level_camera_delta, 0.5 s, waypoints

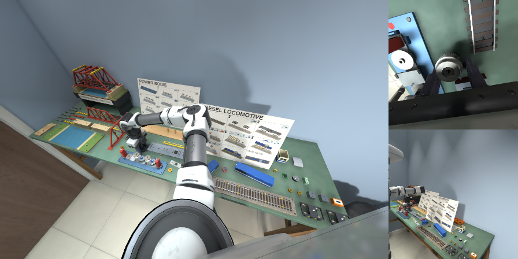R -316 656 454, 0 100 0, 29 0 96, 46. Base. Camera 675, 0 73 68, 100 0 0

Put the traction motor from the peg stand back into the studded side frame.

R500500500500500500454 B500500500
